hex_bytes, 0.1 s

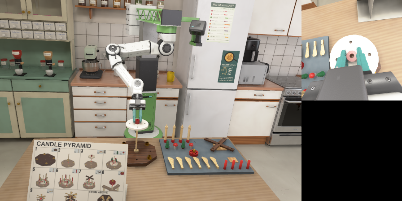R -41 599 1218, 7 71 -70, -99 0 -10, 25. Base. Camera 834, 2 36 93, 100 -6 0

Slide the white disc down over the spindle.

7E680081C800800800FFF800800800
